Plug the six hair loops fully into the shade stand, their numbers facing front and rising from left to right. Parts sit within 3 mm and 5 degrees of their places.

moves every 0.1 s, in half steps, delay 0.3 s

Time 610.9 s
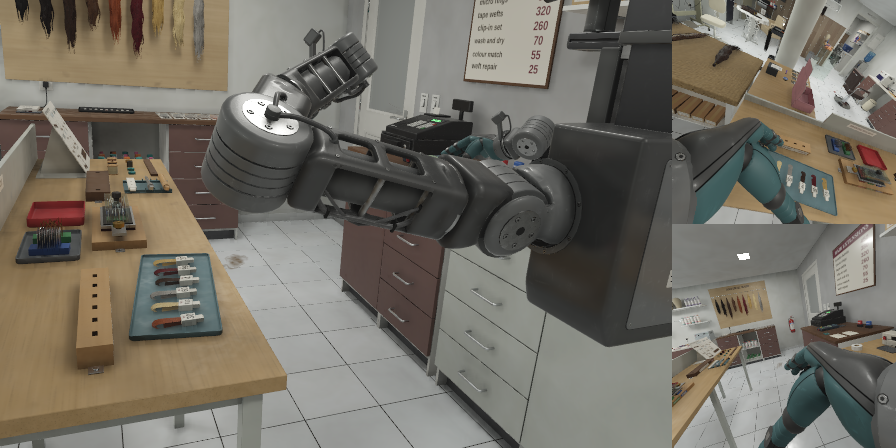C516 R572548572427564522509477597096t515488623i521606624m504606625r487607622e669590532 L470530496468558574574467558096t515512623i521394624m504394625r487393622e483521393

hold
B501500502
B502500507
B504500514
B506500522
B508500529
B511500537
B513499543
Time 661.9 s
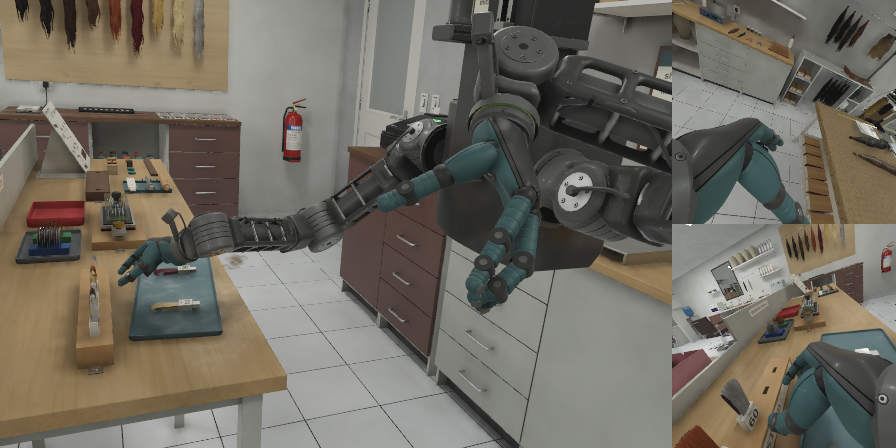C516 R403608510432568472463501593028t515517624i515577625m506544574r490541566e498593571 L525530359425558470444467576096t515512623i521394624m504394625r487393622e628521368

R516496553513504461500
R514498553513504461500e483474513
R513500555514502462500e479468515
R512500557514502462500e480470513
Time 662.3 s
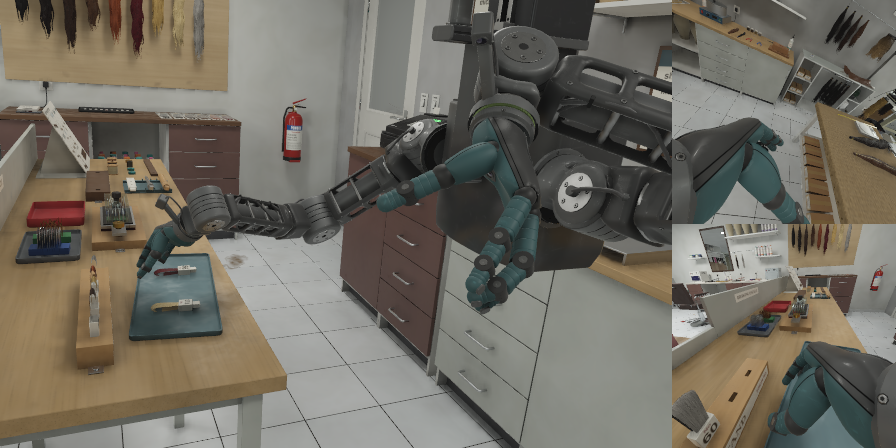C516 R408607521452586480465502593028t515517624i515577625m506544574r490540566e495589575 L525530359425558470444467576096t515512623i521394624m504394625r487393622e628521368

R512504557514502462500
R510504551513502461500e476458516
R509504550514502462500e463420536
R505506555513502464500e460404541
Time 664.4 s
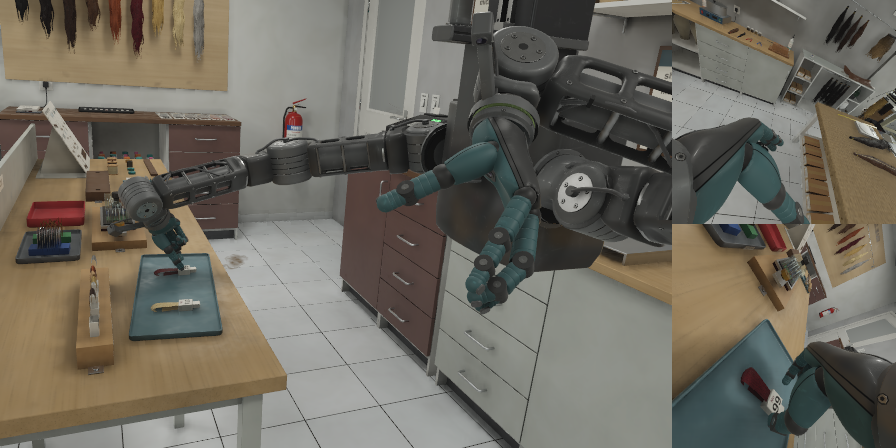C516 R416617555545588514471499596027t515518624i515576625m506544574r490540566e478554571 L525530359425558470444467576096t515512623i521394624m504394625r487393622e628521368

R501516498i500495500
R501514498t500503500i500495500
R500510500t500503500i500495500
Rt500504500i500495500
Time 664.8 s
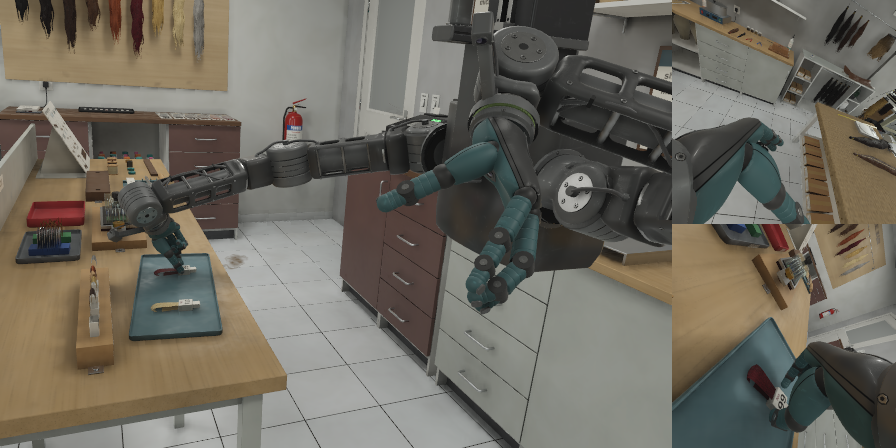C516 R417620554546588515471499596018t516523624i515569625m507544574r490540566e478556569 L525530359425558470444467576096t515512623i521394624m504394625r487393622e628521368

R500502500t499499500i500495500
Rt500503499i500496499
R500502500t501510498i501491497m500500497r500500498
Rt502517496i502486495r500500497
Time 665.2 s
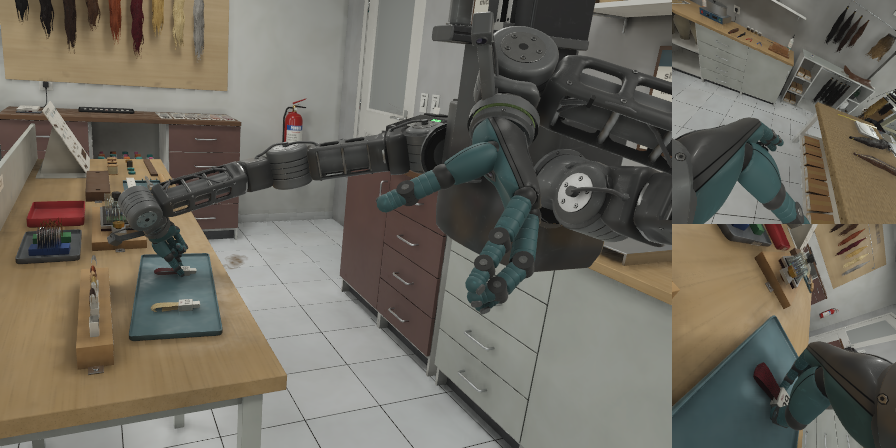C516 R417621554546588515471499596015t515525624i515565626m507544574r490540566e478556569 L525530359425558470444467576096t515512623i521394624m504394625r487393622e628521368

Rm500500497r500500497
R500498500501500503500t502517496i503486496m500500497r500500497
R500492500499500509500m500500497r500500497
R499480497495498516500m500500497r500500497
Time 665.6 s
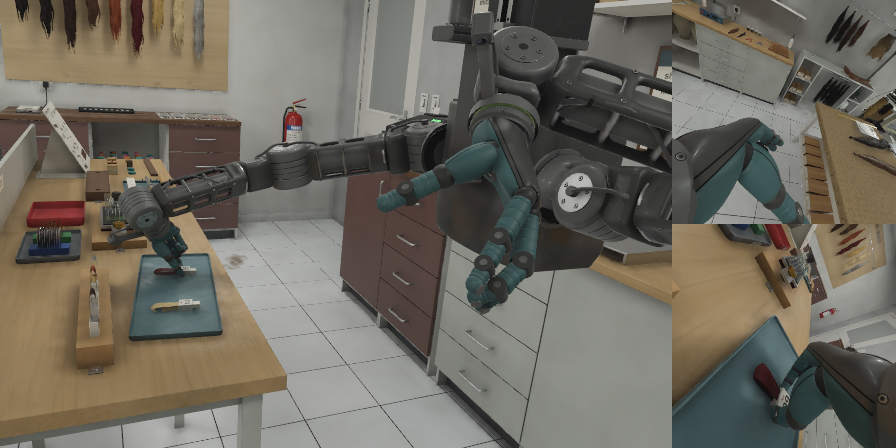C516 R417621554546588515471499596013t515526624i515563625m507544571r490541563e478556569 L525530359425558470444467576096t515512623i521394624m504394625r487393622e628521368

R498464492491498525500i501485495m500500497r500501497
R495454482489498533500
R488452474487498536500t502515496m500500497r500501497
R484456466486496538500
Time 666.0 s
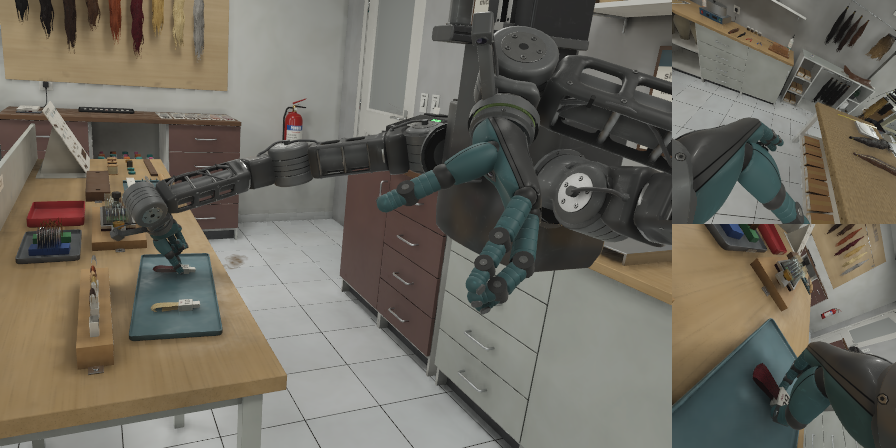C516 R416618553536592513470499595013t515526624i516564625m507544568r490541560e479555576 L525530359425558470444467576096t515512623i521394624m504394625r487393622e628521368

R481460459487496539500m500500497r500501498
R480466457487498539500e502490515
R478472453486498538500e501490510
R476476452486498538500
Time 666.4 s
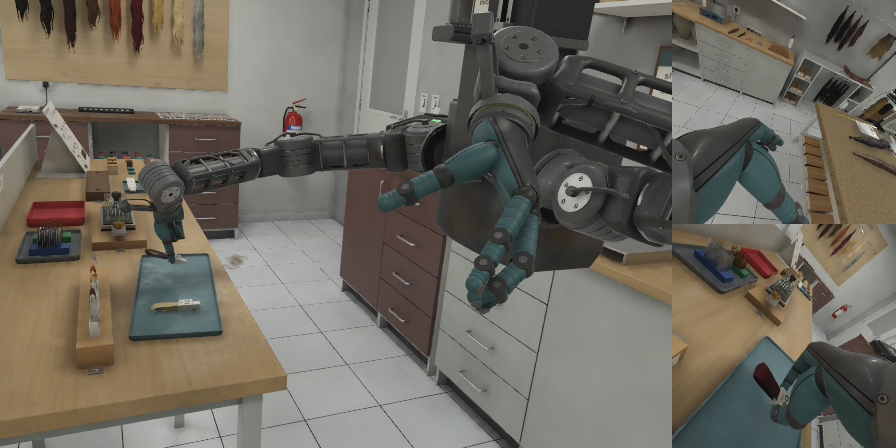C516 R412609547510599505468499595013t516526624i515564625m507544564r490542557e481552584 L525530359425558470444467576096t515512623i521394624m504394625r487393622e628521368

R476480452488496538500
R474484451488496538500
R473486450487496539500
R473488450486498538500
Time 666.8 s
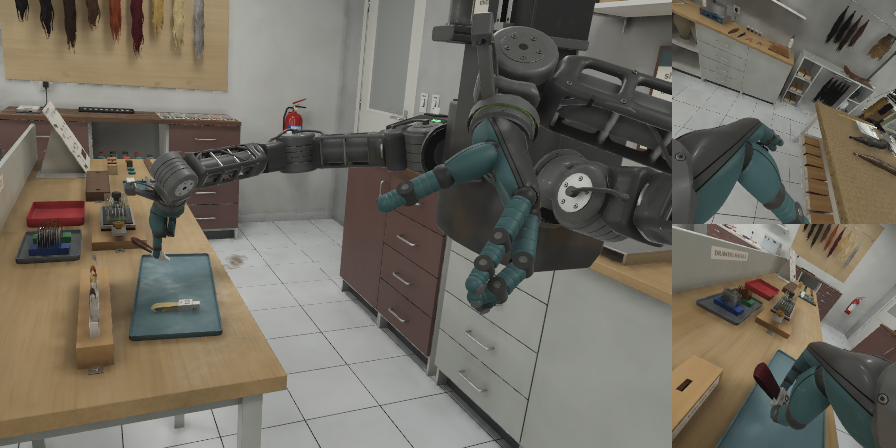C516 R407604537484599495466499594013t516526624i515564625m507544563r490543556e481551586 L525530359425558470444467576096t515512623i521394624m504394625r487393622e628521368

R473492450486498538500
R470496450487496539500
R469500452487496539500e498510485
R469504452487496539500
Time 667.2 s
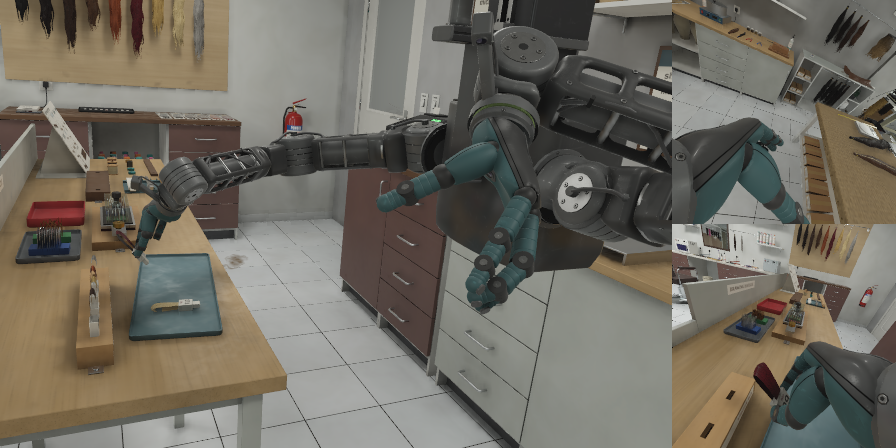C516 R400601526459590486465499594013t516526624i515564625m507544563r490543556e481553584 L525530359425558470444467576096t515512623i521394624m504394625r487393622e628521368

R468508454487498539500
R471516460487498539500
R474520467487496539500
R479522477487496536500e507538488
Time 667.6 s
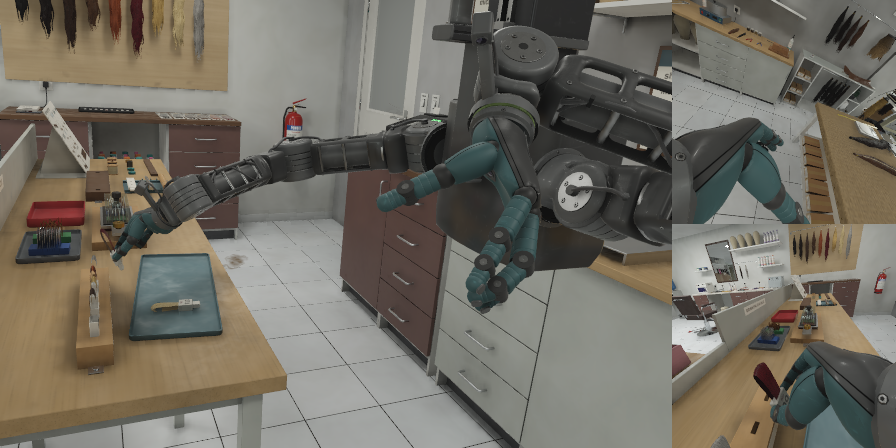C516 R393601516437574477463497593013t516526624i515564625m507544563r490543556e480556580 L525530359425558470444467576096t515512623i521394624m504394625r487393622e628521368

R485520486489496533500e511546493
R493516493490498527500e514544497
R497510498494500517500e511532497
R498504499496500510500e507518500
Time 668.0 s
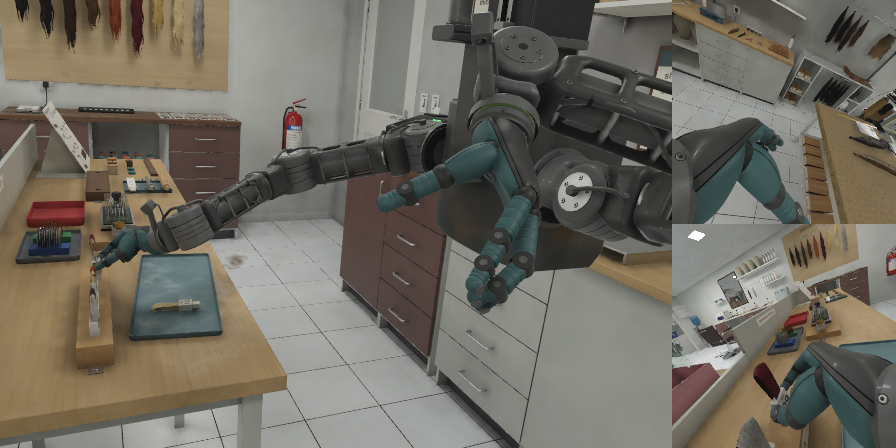C516 R388604510422554469461496592013t516526624i515564625m507544563r490543556e481563577 L525530359425558470444467576096t515512623i521394624m504394625r487393622e628521368

hold
R499500502501500503500
hold
R500500500t500516496m500501499
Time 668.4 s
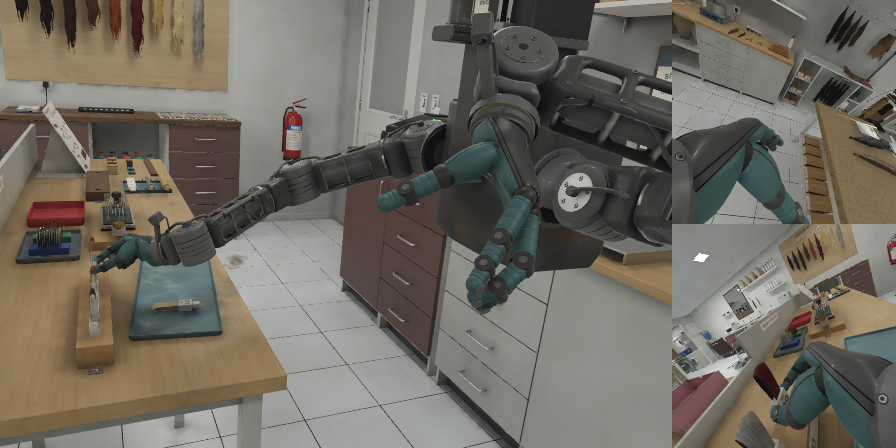C516 R387605510417546468461496592013t516526624i515564625m507544563r490543556e483568577 L525530359425558470444467576096t515512623i521394624m504394625r487393622e628521368

hold
R503502499499496497500t501517495i503483494
R503502499500494496500e505508508
R503506499
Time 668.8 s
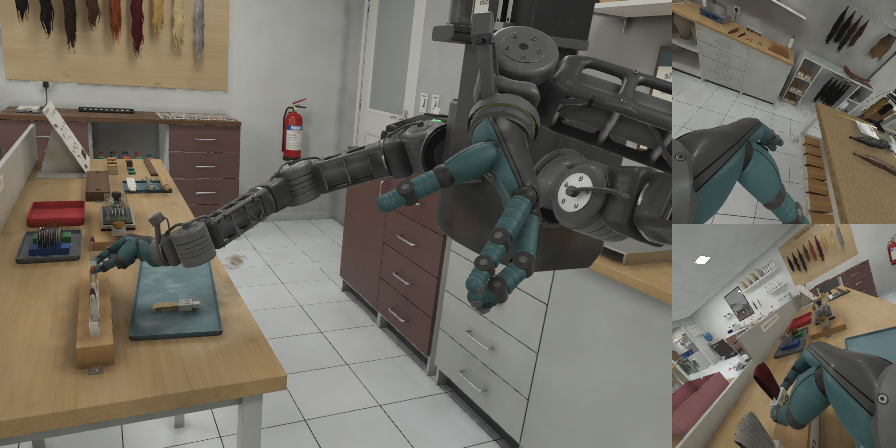C516 R387605510417546468462495592013t515526624i515564625m507545562r490543556e483568577 L525530359425558470444467576096t515512623i521394624m504394625r487393622e628521368

R503510499e507518500
R501512498e507518497
R502512501e508520498
R502510501e507516497
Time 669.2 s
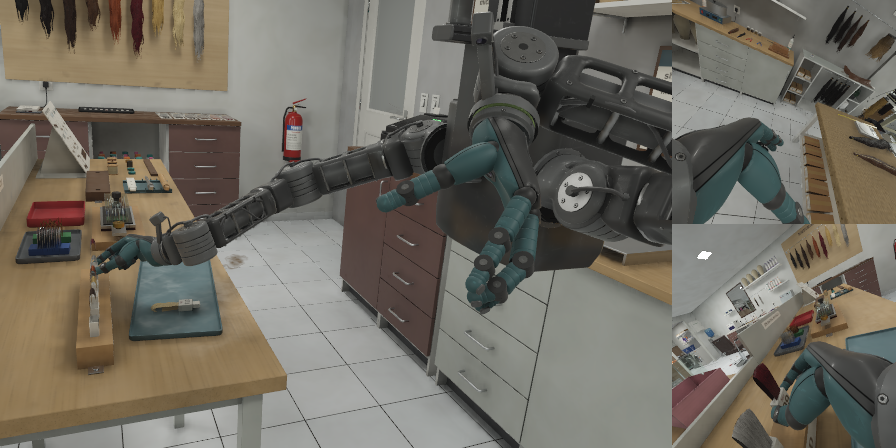C516 R388606510419547466459496591013t515526624i515563625m507545562r490543556e484570578 L525530359425558470444467576096t515512623i521394624m504394625r487393622e628521368

R502514501e508518498
R502518501e508518495
R502522501e508518495
R503524502501500498500e509518494
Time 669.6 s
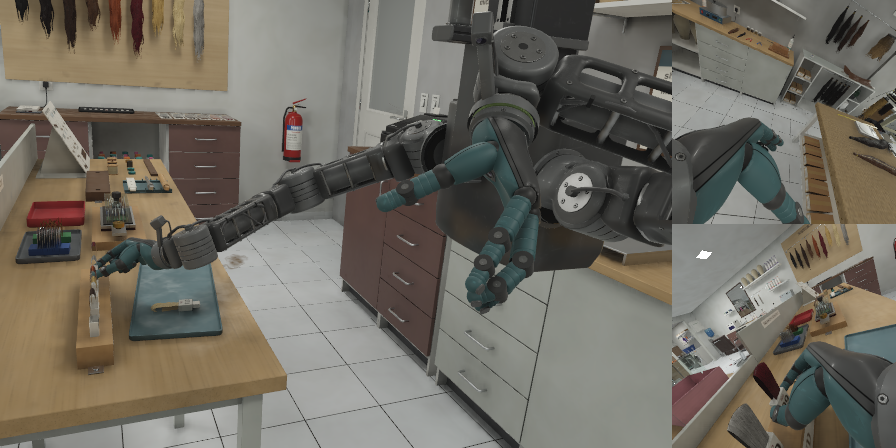C516 R388608510419547466459496591013t516526624i516563625m507545562r490543556e486573577 L525530359425558470444467576096t515512623i521394624m504394625r487393622e628521368

R504526500e509520494
R504522500e509520494
Re509520494
R502504501t497517495i502485495
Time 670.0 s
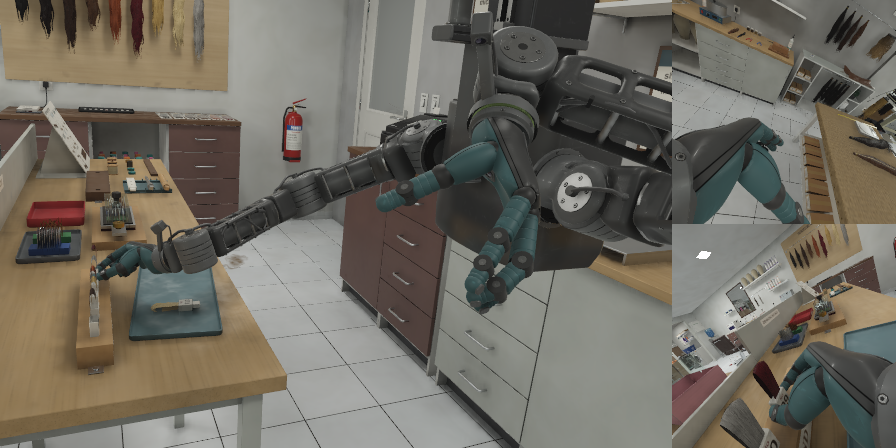C516 R388610510419547466459496591013t518526624i516563625m507545562r490543556e487576577 L525530359425558470444467576096t515512623i521394624m504394625r487393622e628521368

R499494502
R497492501
hold
hold
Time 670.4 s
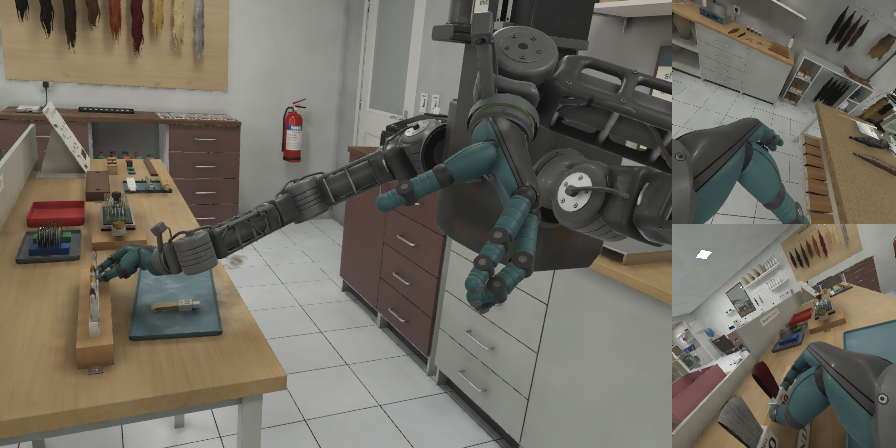C516 R388610510419547466459496591013t516526624i516563625m507545562r490543556e488578576 L525530359425558470444467576096t515512623i521394624m504394625r487393622e628521368

hold
R499500502t500509498i501492498
R499502502t501500500i501500500
Rt500498500i500502500
Rt500496500i500504500
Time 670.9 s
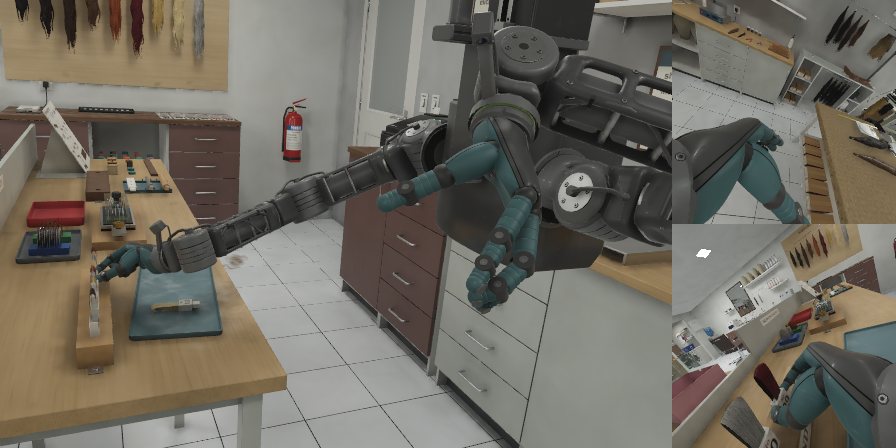C516 R388610510419548466459496591014t515526624i515563625m507545562r490543556e488578576 L525530359425558470444467576096t515512623i521394624m504394625r487393622e628521368

R503502502501500494500t500491500i500512500m500499503r500499502
R508498503503502488500t500491500i500511500m500498507r500499505
R520492506506504480500t500496500m500499509r500498506
R531486507508504472500r500499506
